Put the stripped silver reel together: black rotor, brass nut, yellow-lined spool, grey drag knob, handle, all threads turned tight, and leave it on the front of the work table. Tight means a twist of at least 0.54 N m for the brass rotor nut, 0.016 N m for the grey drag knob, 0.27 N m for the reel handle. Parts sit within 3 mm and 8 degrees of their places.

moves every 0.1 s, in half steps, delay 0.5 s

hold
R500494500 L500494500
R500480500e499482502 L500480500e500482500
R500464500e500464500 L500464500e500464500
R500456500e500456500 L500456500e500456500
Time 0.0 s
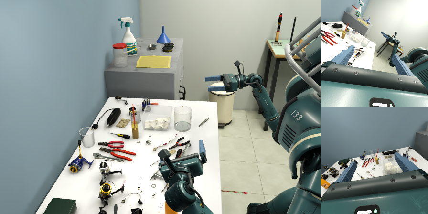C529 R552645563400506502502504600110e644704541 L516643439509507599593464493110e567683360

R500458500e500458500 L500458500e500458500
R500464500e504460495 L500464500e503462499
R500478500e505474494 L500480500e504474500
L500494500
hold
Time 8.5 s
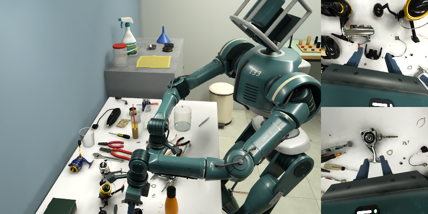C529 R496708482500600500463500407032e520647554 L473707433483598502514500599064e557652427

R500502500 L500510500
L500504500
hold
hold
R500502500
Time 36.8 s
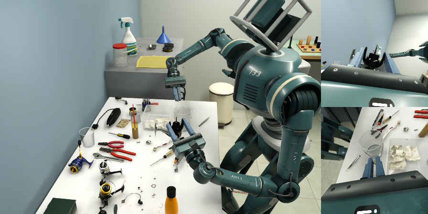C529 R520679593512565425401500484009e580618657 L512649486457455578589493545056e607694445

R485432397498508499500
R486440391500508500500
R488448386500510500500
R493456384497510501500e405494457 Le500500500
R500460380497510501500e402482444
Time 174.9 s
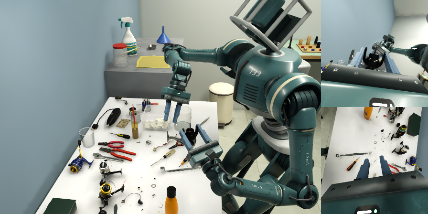C529 R511665505480585452405471488030e515627606 L525643463456456578589492545056e619690434

R537562524512546466500
R524540516510530478500
R511520510505516489500
hold
R500500500
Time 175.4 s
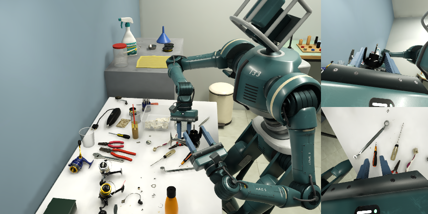C529 R526693515502594465414520547030e519642609 L526642461457455579589492544056e619689433

hold
hold
R500500500
hold
hold
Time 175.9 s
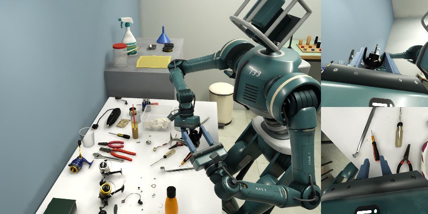C529 R529698517507594468424526560030e521645610 L526642461457455578589492544056e619689433

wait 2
R501506498
R504514497
R504526495500498500500
R504534495
R504534495
R504532495
R502530496
R501526498
R500518500
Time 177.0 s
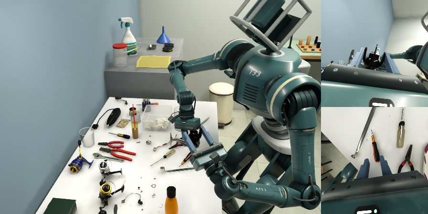C529 R530702516507594468424526559030e521648609 L526642461457455578589492544056e619689433

R500510500
R500504500
R500502500
hold
hold
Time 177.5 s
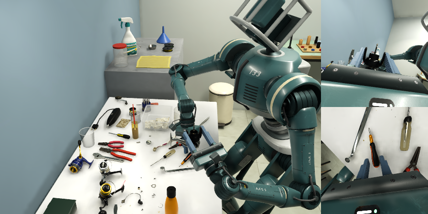C529 R530711515507594468424526559030e522652608 L526642461457455579589492544056e619689433

hold
R500504500
R500506500
R500508500e498496499
R500500500e500500500
hold
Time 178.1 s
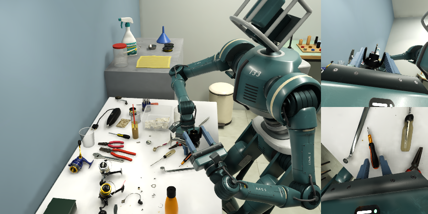C529 R530712515507594468424526559030e522652607 L526642461457455579589492544056e619689433

hold
hold
hold
hold
R500500500500500500485
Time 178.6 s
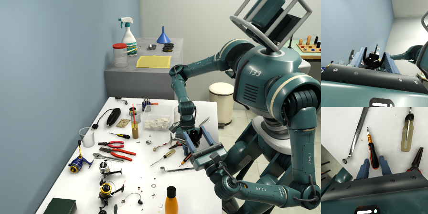C529 R530712515507594468424526559030e523652607 L526642461457455578589492544056e619689433

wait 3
R500500500
hold
R500500500500500500496
hold
hold
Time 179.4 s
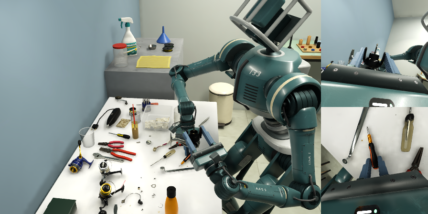C529 R530712515507594468424526559019e523652607 L526642461457455579589492544056e619689433

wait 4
R500494500
R497488501503498504500
R491482505507494514500
R486484507511488523500
R477490511519480535500
R471496515525474545500
R469498514528474549500
R469500514526476548500
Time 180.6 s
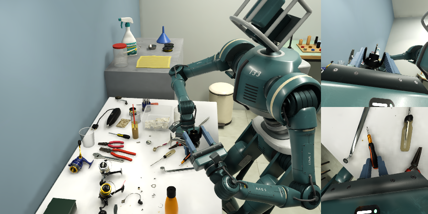C529 R530710515505595470422523559018e521651607 L526642461457455579589492544056e619689433

R477506511519482535500
R486510507513488524500
R492512503507492512500
R497510501
R500506500500500500500
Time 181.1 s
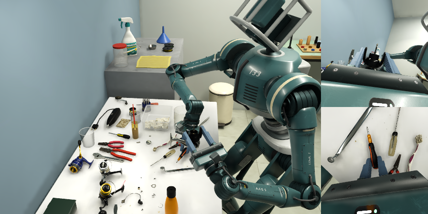C529 R523709519472595488411480541018e517647596 L526642461457455578589492544056e619689433

hold
hold
hold
R502504501
R502508501
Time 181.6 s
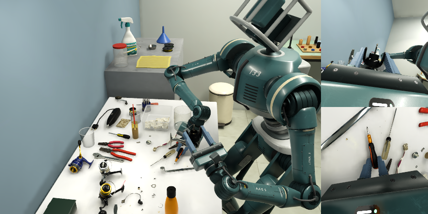C529 R520711520459591493413463531018e516647593 L526642461457455578589492544056e619689433

R500510500
R500500500
hold
hold
hold
hold
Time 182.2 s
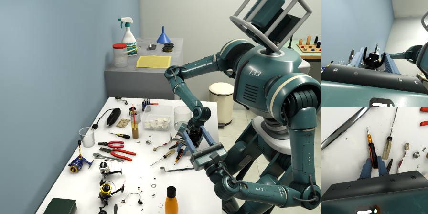C529 R520712520458591493413462531018e516648593 L526642461457455579589492544056e619689433

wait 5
R500500500500500500510
R500500500500500500506
hold
hold
hold
hold
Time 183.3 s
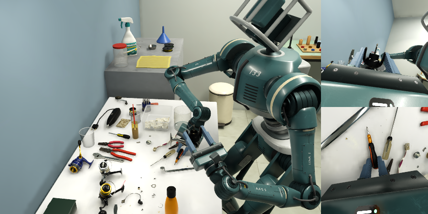C529 R520712520459591493413463531020e516648593 L526642461457455578589492544056e619689433

R500500500
hold
R502496501
R504490500
R506480501
R508468502
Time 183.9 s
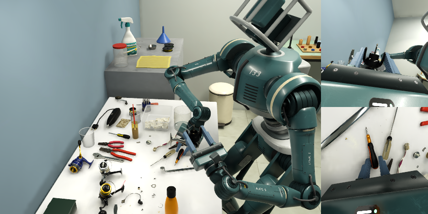C529 R520712520459591493413463531024e516648593 L526642461457455579589492544056e619689433

R509456504
R508444506500502500500
R499442520498508499530 L497502507
R484446539496516498500 L488506521
R465454563495528497500 L476510542
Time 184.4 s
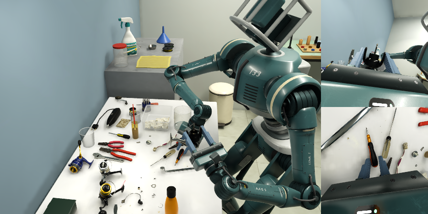C529 R521708520459591493413463531024e516646593 L526642461457455578589492544056e619689433

R451460585493538497500 L465516563
R444468598491542496500 L457522575
R440468602490544497500 L455524580
R439470599492544498500e550464595 L462518570
R439472599492546498500e553464583 L474512550
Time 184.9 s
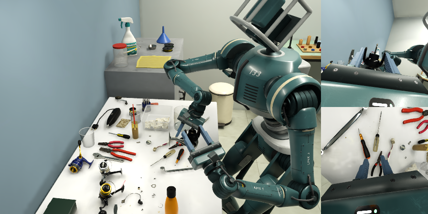C529 R518693529459591495417465543043e516639603 L523644466457455579589492544056e617690435

R439476599491550500500 L485508526
R436480600491552500500 L493504510
R434484601490554502500
R432488601489558504500
R428496599490562506500
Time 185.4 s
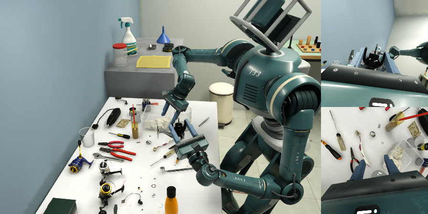C529 R502684557461592504442472576054e529630630 L513649485457455578589492544056e609694444

R428504594490564506500
R426514591489570508500
R424526585489574513500e492502494
R424534579490576515500
R426540571492574516500
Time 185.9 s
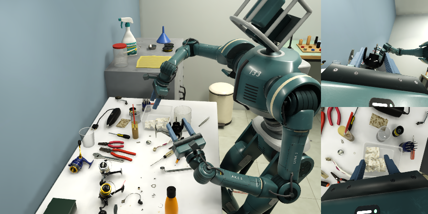C529 R484680585464592515491481598054e542627642 L512649486457455578589492544056e608694444

R438538555493562514500
R455528538496546513500
R475518519498526508500
R491508505
hold
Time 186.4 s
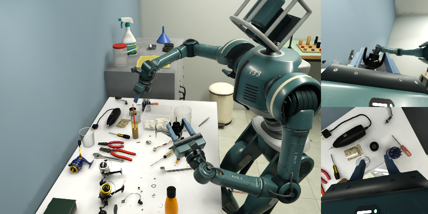C529 R464688609470591528558494581054e539629639 L512650486457455578589491544056e608694444

hold
R501500498500500500500
hold
hold
R498508499
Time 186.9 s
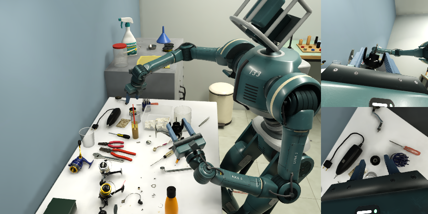C529 R457692614472590533575500566054e536631636 L512650486457455578589491544056e608694444

R498518499
R499530497
R499538497
R497542496
R498542499
R497536501
R499528502
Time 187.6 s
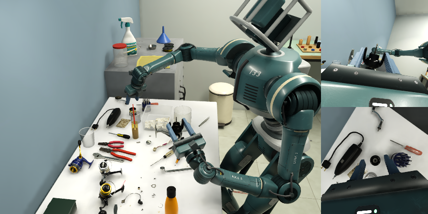C529 R457696614472590533575500566054e535633635 L512650486457455578589491544056e608694444

R499520502
R499512502
R500506500
hold
hold
